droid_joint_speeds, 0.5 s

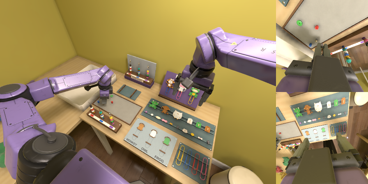R joints 134 1 57 77 114 93 -151, 488 39 286, 0 0 -100, 0 -100 0, 94. L joints 54 86 113 108 44 109 121, 403 468 61, -14 15 -98, -73 -69 -1, 10. Torso joints 769. Base. Camera 117 42 652, 57 36 -74, 53 -85 0

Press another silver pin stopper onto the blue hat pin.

[0.00, 0.00, 0.00, 0.00, 0.00, 0.00, 0.00, 0.00, 0.15, 0.06, 0.06, 0.02, 0.07, 0.32, 0.50, 1.00, 0.000, 0.000, 0.000, 0.000]
